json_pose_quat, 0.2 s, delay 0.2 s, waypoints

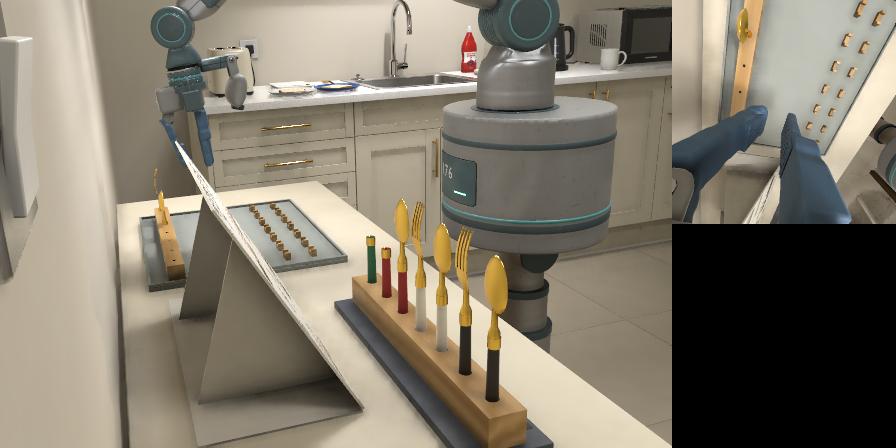R 649 -106 185, -12 4 -99, -99 1 12, 22. Base. Camera 787 1184 444, -28 -91 -30, -95 31 -4
{"arm": {"position": [0.649, -0.106, 0.185], "rotation": [0.030, 0.703, -0.709, -0.056], "gripper": 0.022}, "base": [0.000, 0.000, 0.000]}

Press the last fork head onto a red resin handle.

{"arm": {"position": [0.683, -0.201, 0.174], "rotation": [0.029, 0.703, -0.709, -0.050]}, "base": [0.000, 0.001, 0.000]}
